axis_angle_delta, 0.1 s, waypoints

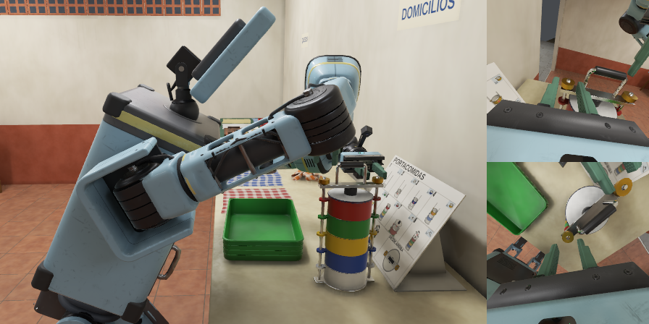R 458 -14 344, -1 0 -100, 85 -53 -1, 36. L 597 6 296, 0 -100 -9, -100 0 0, 34. Base. Camera 189 -928 580, 7 97 -25, 100 -7 0

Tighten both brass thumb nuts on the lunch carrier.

right position: -0.1 0.0 -1.6; rotation: 0.01 -0.04 1.00 2.2
left position: 0.0 0.0 0.0; rotation: 0.67 0.48 0.56 0.3; gripper: 3.3
base: 0.0 0.0 0.0
